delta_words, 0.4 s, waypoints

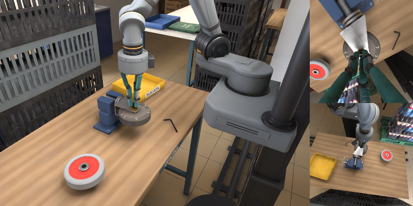R -66 474 717, 0 100 0, 35 0 94, 12. Base. Camera 649, 1 55 83, 100 -2 0

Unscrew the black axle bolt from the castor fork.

R down 3 away 1 open 24 B500500500
